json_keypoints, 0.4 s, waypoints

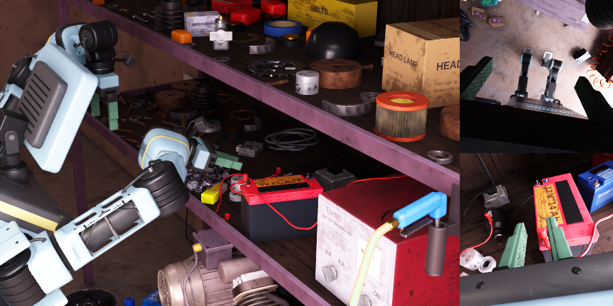R 716 -32 192, 89 -26 -38, -27 -96 1, 28. L 422 108 328, -1 0 -100, 0 -100 0, 110. Camera -207 -1604 977, 46 80 -38, 86 -50 -1
{"right": {"points": [609.5, -1.6, 237.6, 722.7, -9.3, 191.8, 709.7, -55.3, 192.5]}, "left": {"points": [423.1, 108.7, 448.5, 422.3, 43.1, 328.8, 422.2, 173.1, 328.1]}}

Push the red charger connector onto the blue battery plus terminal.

{"right": {"points": [621.2, -0.1, 229.2, 735.2, -8.2, 185.4, 722.1, -54.1, 186.0]}, "left": {"points": [423.1, 108.6, 448.4, 422.3, 43.0, 328.7, 422.2, 173.0, 328.0]}}
